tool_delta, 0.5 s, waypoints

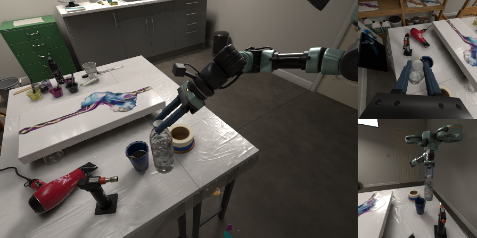R -68 352 382, -74 66 -14, -18 0 98, 31. Camera 1349, -2 66 75, 100 4 0

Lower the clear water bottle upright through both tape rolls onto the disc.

R480608438481499517469
